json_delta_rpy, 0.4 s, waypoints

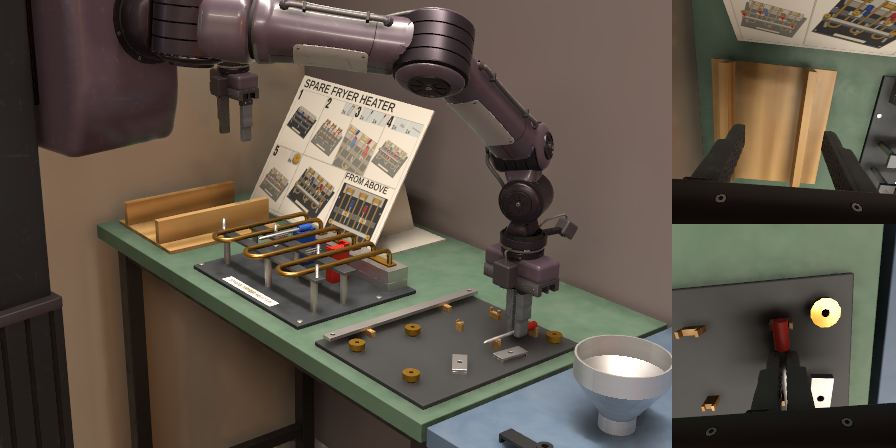R 492 -460 32, 1 0 -100, -17 -99 -1, 5. L 585 284 192, 0 0 -100, -17 -99 0, 70. Base. Camera -755 -1248 702, 69 65 -33, 68 -73 0

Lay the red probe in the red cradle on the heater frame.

{"right": {"position": {"x": -1.0, "y": 5.9, "z": 72.8}, "rotation": {"roll": -0.1, "pitch": -0.1, "yaw": 0.0}, "grip": 0.00}, "left": {"position": {"x": -0.1, "y": 0.1, "z": 0.0}}, "base": {"forward": 0.0, "left": -0.2, "turn_left": 0.0}}
